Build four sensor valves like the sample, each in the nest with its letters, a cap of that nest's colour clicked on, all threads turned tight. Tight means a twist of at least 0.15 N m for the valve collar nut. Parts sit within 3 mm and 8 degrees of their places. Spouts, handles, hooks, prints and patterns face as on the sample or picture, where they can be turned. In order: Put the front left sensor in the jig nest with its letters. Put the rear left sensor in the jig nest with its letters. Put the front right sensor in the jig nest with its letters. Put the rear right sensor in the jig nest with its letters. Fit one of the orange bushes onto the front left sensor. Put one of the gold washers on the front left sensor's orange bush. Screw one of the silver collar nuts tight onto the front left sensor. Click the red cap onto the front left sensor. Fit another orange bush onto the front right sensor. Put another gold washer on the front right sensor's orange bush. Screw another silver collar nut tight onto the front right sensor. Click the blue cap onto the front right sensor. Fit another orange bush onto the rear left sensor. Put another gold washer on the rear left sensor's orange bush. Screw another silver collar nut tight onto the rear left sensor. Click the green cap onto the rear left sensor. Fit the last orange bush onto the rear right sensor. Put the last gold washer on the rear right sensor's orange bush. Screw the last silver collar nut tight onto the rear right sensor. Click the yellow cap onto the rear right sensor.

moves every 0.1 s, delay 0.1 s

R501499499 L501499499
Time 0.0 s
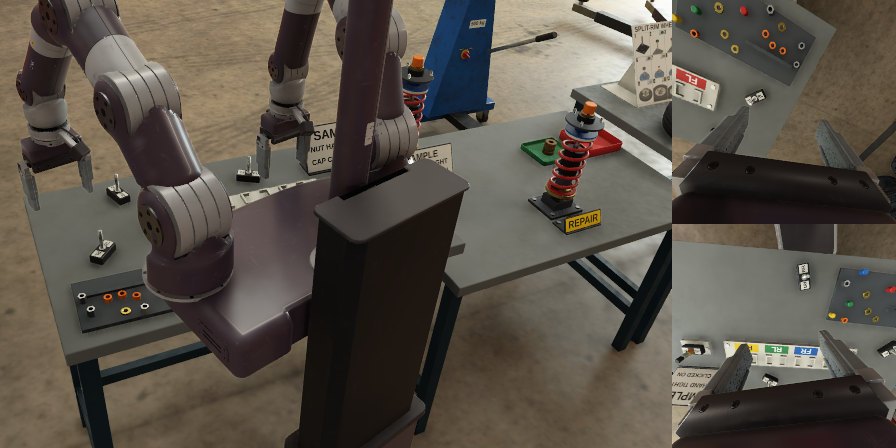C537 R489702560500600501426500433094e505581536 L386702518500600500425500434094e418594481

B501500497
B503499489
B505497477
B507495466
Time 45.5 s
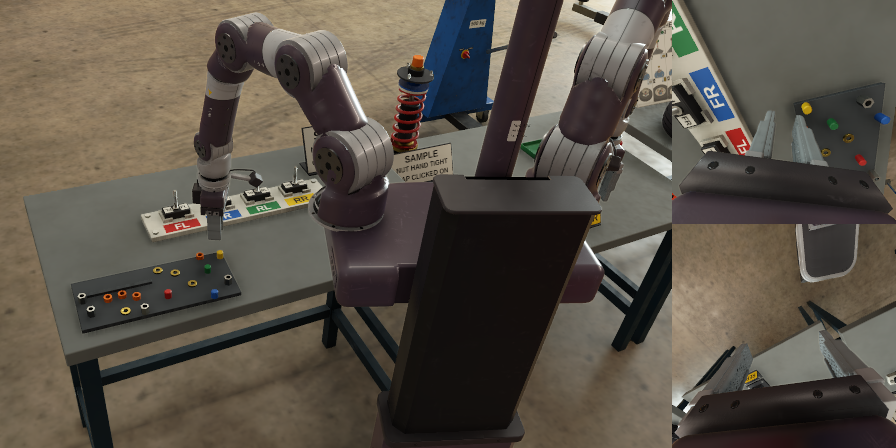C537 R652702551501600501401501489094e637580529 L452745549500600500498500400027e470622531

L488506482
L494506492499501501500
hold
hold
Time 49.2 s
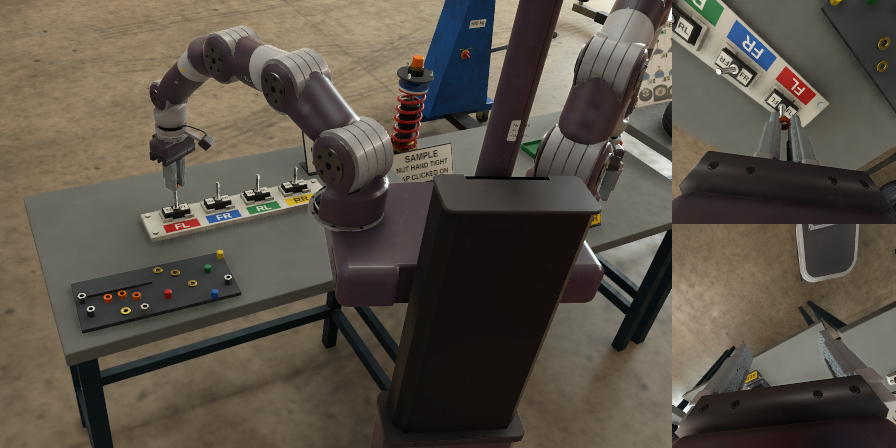C537 R652702551501600501401501489094e637580529 L428731576500600500446500416014e465631537

L501502498
hold
hold
hold
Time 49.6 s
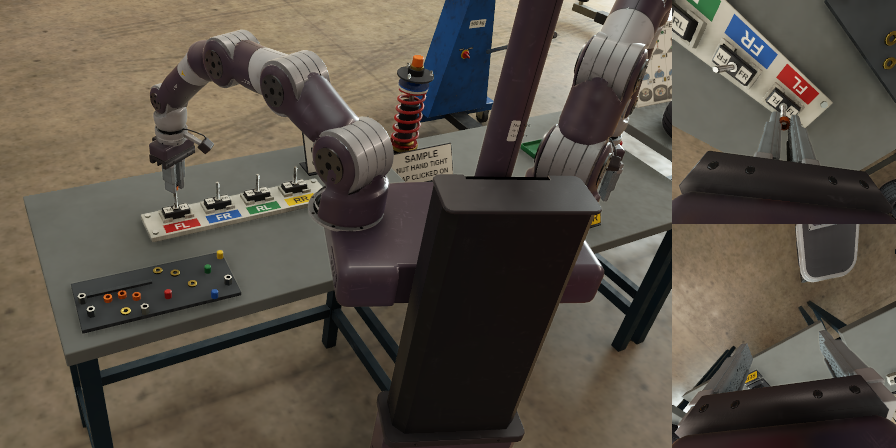C537 R652702551501600501401501489094e637580529 L427733577499600501445500416014e465632537

hold
L501500500
L501501500500500499500
L501502500
L501504499
L501506499
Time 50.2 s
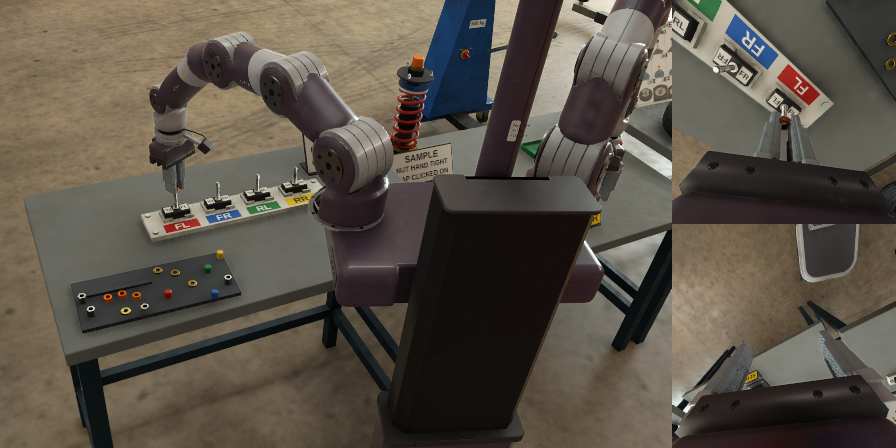C537 R652702551501600501401501489094e637580529 L427734577500600500445500416014e465634538

L501507499
hold
L501502499
hold
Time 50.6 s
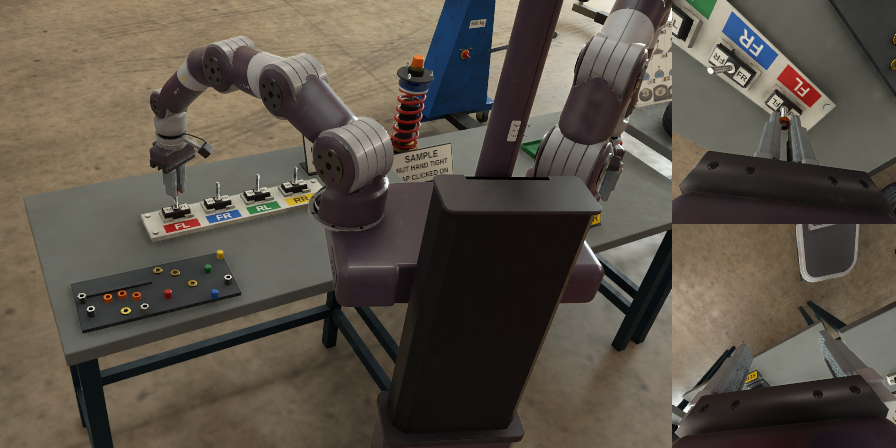C537 R652702551501600501401501489094e637580529 L427737577500600500445500416014e465635538

hold
L501505499
L501510499
L501514499
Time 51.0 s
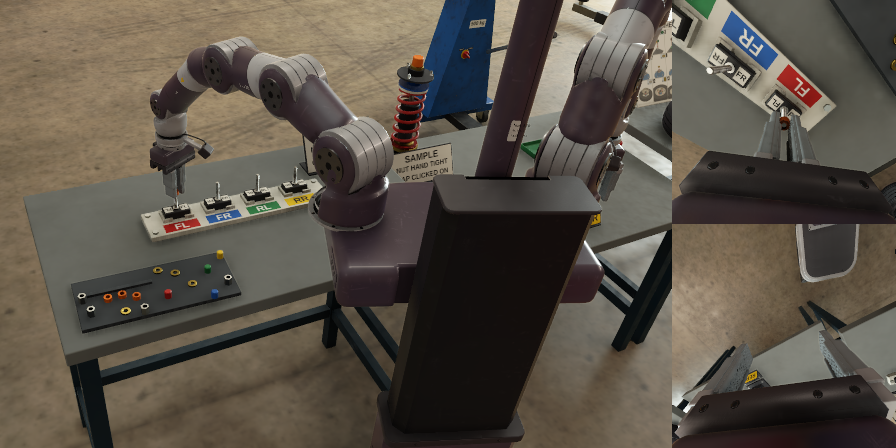C537 R652702551501600501401501489094e637580529 L427737577500600500445500416014e465636538

L500515499
L500515499
L501514499
L501511499
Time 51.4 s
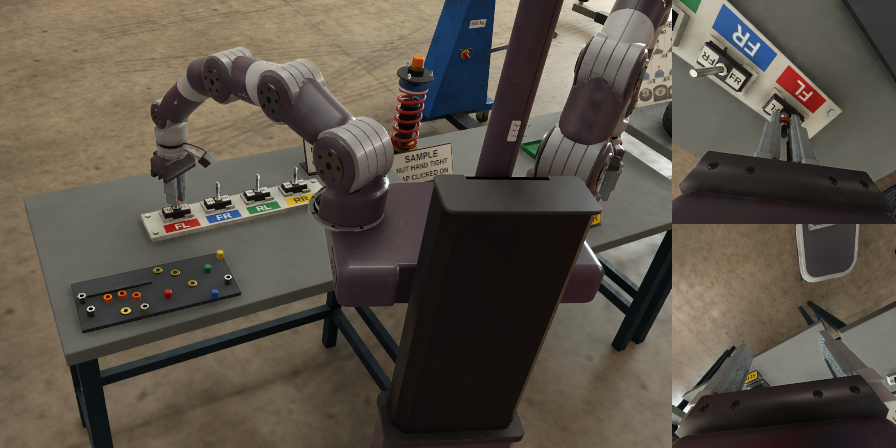C537 R652702551501600501401501489094e637580529 L427744577501600500445500416014e464642538

L500509499
hold
L501503499
hold
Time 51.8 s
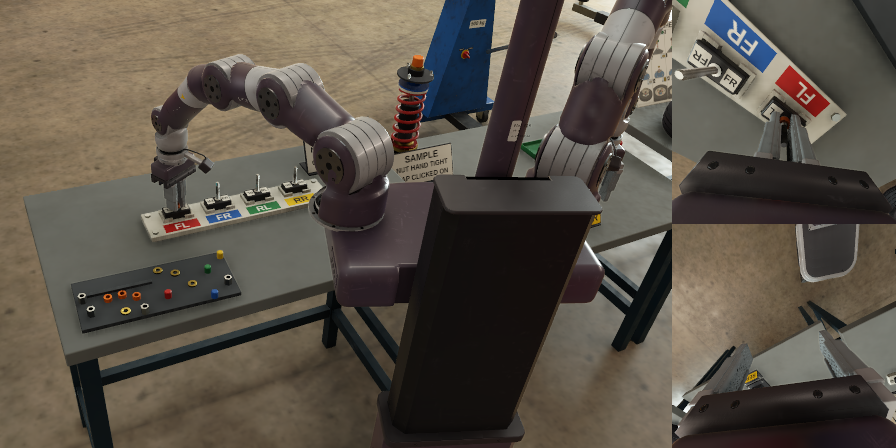C537 R652702551501600501401501489094e637580529 L427746577500600500445500416014e464645538

hold
L501501499
L501500499
hold
L501499499500500500513
